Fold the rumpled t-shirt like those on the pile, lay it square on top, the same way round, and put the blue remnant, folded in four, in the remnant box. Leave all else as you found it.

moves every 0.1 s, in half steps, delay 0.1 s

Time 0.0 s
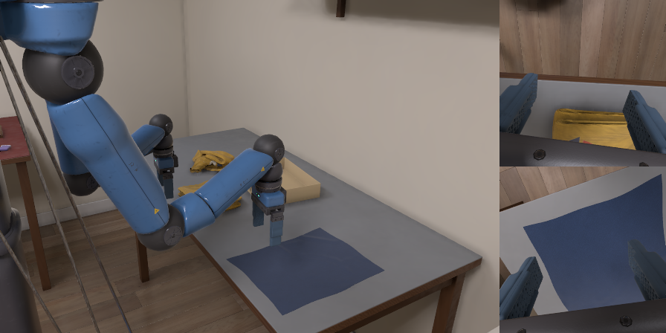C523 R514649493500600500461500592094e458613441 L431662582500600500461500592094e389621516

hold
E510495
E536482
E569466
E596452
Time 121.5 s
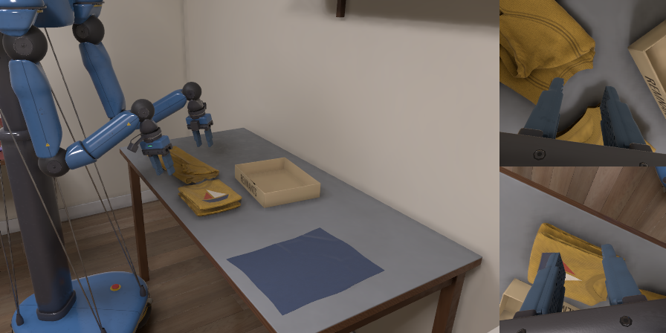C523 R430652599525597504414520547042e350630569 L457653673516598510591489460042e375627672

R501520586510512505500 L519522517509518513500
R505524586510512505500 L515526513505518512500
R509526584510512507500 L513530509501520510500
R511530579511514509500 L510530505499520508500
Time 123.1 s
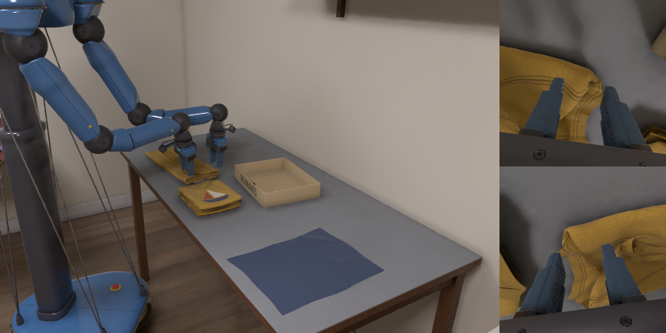C523 R439677659505597524439484577042e375620594 L466677679492599508560511421042e391620674

L498498498
hold
R500500500
R500504500 L500506500
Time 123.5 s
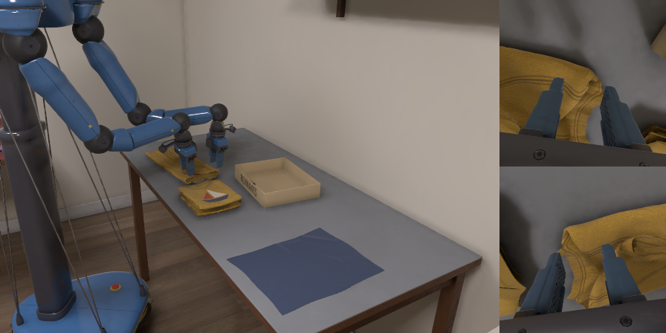C523 R439676659505597524439484577042e375620594 L466676679492599508560511421042e390620674

R500512498 L502514498
R502520496 L502520496
R504524496498500502500 L502522494
R502524496 L502524494502500498500
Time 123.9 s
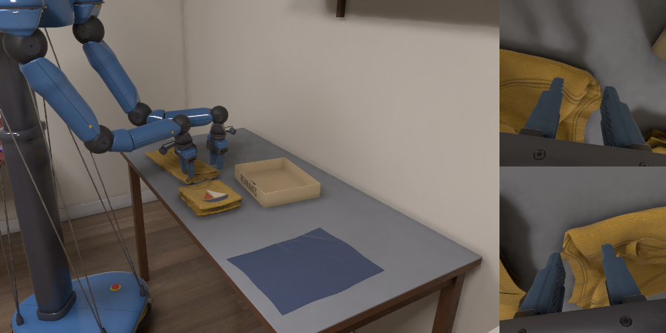C523 R440680658504597523439484578042e376619594 L466680679492599508560511421042e391620674

R502524496 L502524496
R502524496498500500500 L502524496
R502520496 L502522496
R502514498 L500516496
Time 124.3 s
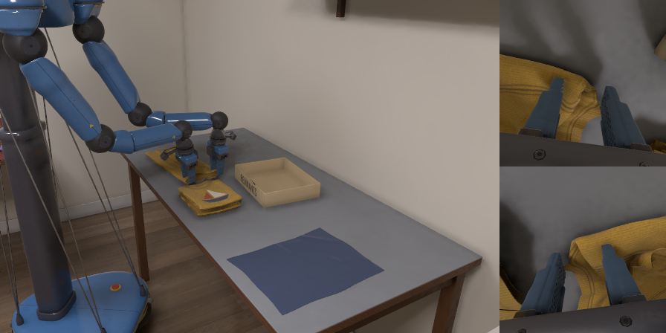C523 R440685657503597522439485578042e377619594 L467685677493599509560511421042e391620673

hold
hold
hold
hold
hold
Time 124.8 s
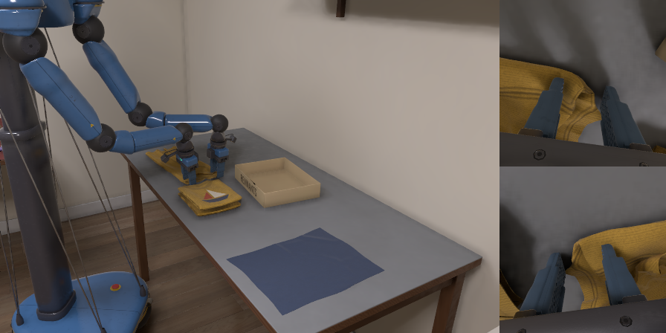C523 R440687657503597522439485578042e377619594 L467687677493599509560511421042e391620673

R498500500
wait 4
L500500500
R500502502 L500502500
R500504502 L500504500
R500506502 L500506500
L500504500
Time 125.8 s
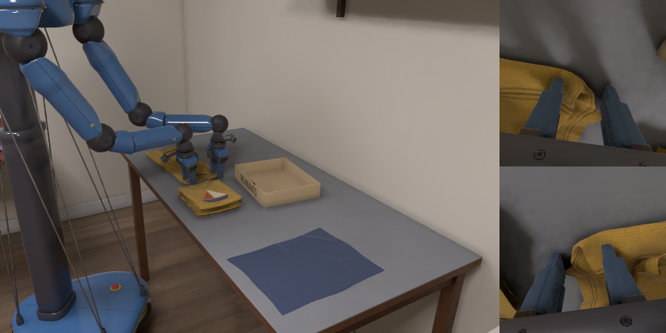C523 R440687657503597522439485578042e377618595 L467688677493599509560511421042e391620673

R500504500 L500504500
R500506500 L500506502
hold
hold
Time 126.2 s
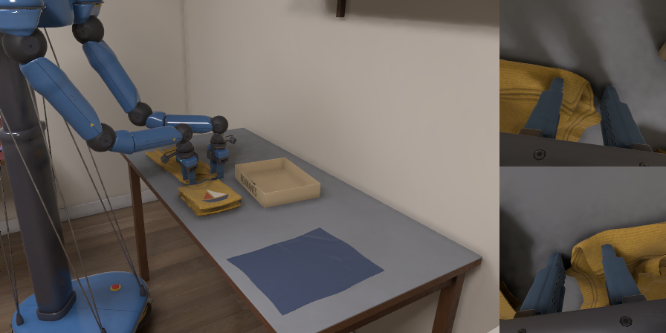C523 R440687657504598522439485578042e377618595 L467688677493599509560511421042e392620673

hold
L500506502
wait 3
R496504504500500502490 L496504504502498500460
R493504510500500502490 L493504510502498500460
R489502515502500502490 L489504515500500502460
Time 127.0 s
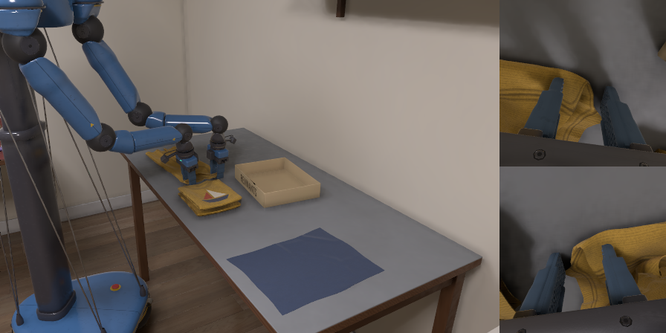C523 R440687658504598521439485578042e377618595 L467688677494599509561511421042e391620673

R489500515502500500490 L487502517500500502490
R491500511500500500490 L493502510500500500490
R496502506500500500490 L496504506500500500490
R500504502500500500490 L498504502500500500490
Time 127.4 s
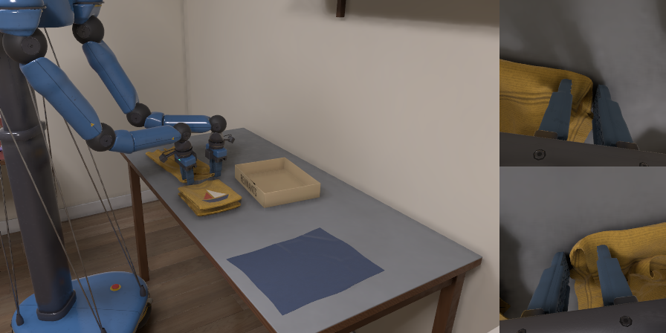C523 R438688661503598522439485578022e377618596 L465688680493599509561511421026e389621674

R502506500500500500490 L498504498500500500490
R502506500500500500490 L500504498500500500493
R502506500500500500490 L500506500500500500494
R500506500500500500493 L500506500500500500492
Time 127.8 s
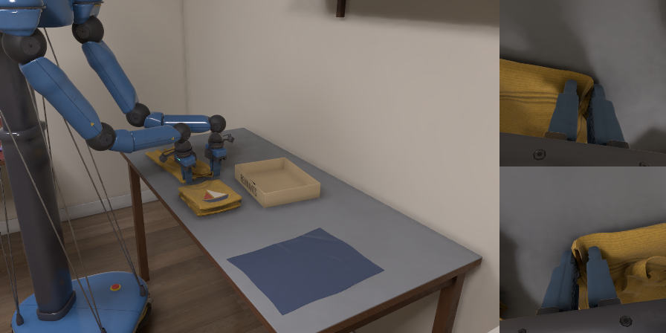C523 R438688661503597522439485578014e377618596 L465688680493599509561511421011e389621674

R500506500500500500493 L500506500
R502506498500500500493
hold
hold
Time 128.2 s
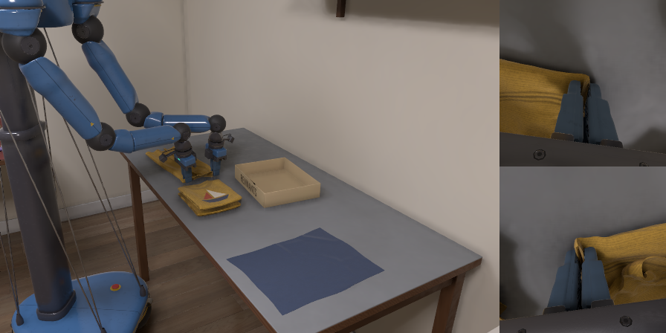C523 R438688661503597523439484578008e377618596 L465688680494599509561511421008e389621674

hold
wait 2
R500492494500502496500 L500490496498502500500
R499476490499502492500 L499474490498502498500
R499468486499502490500 L499466484498502496500
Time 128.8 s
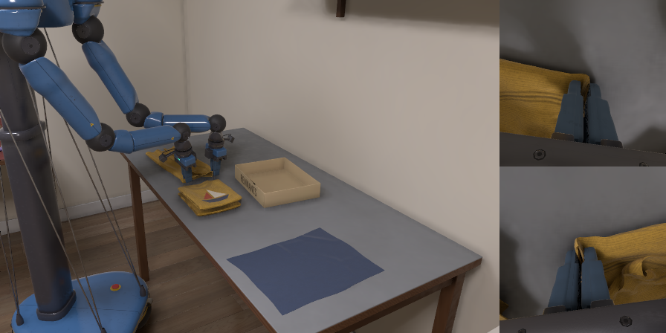C523 R438686660505597523439485578006e374620594 L465686679494599509560511421006e388622674

R499464484501504490500 L499460482498504494495
R497464480499504490500 L501460478498504494500
R498466476497504490500 L500464474497504492500
R500468472497506488500 L500468470497504490500
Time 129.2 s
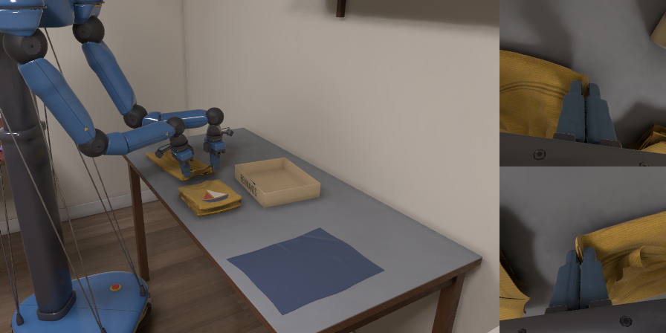C523 R438678656513597522440490580005e369623590 L465678675499600507559506419006e385623673

R500470468495506488500 L502470464495506488500
R498468466493506488500 L501470460495506488500
R498468462493508488500 L501468458495506488500
R497468460493508488500 L501466458495506486500
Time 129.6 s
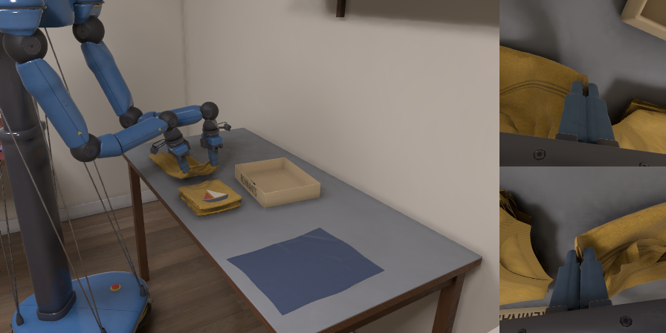C523 R438671649523596518444498583005e364626585 L465671667508600504555499417004e381624671

R501468460493508486500 L501468456497506486500
R503468460495506486500 L505468456495504486500
R505468458495506488500 L509468455495504486500
R513468457495504490500 L513468455495504488500
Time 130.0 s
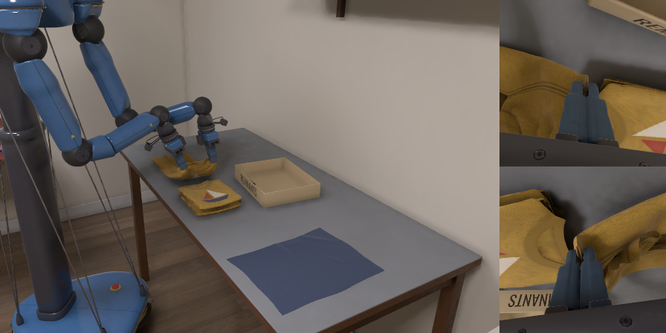C523 R438664640533593512449507586005e359627581 L466664657519598500552490415004e378625669

R515468455495502490500 L515468455495502490500
R517468455495502490500 L517468453493500490500
R519468455495502490500 L519468453493500488500
R519468453495502490500 L519468453495500488500
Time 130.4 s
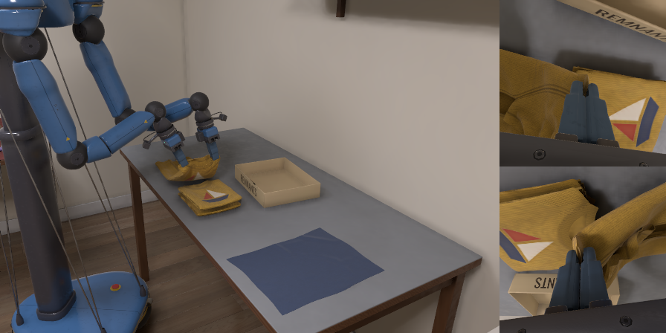C523 R441656630540591509451514586005e358628578 L469656646526596496550483415004e380625666

R519468455495500490500 L519468455495500488500
R519468455495500490500 L519468455495502488500
R519468455495502490500 L519468455495502488500
R519470455495502490500 L519470455493500488500
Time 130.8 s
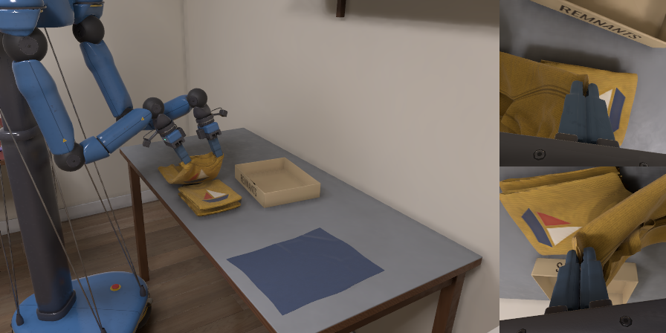C523 R446649619547588505453520586005e357629575 L474649636535593493547476415004e383623663

R519472455495502490500 L519472455493500490500
R523474456495502492500 L521474457495500490500
R525478456496502494500 L525478456495500492500
R525482456494502494500 L525482456494500494500
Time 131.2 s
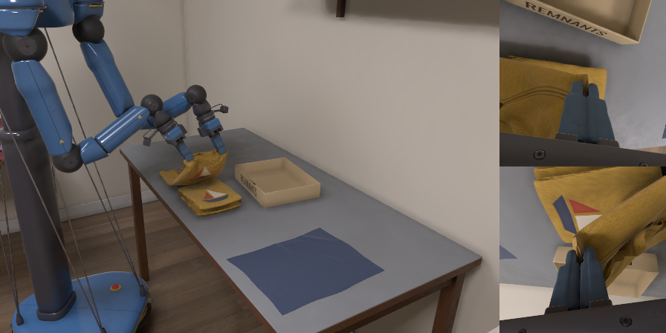C523 R451643609553585502455526586005e357629574 L478643626542590489545469416004e386621659

R525484458494500494500 L525484458494500494500
R525484458496500494500 L526486460494500492500
R525486458496502494500 L524488460494502494500
R524488460496502494500 L524488462496502494500
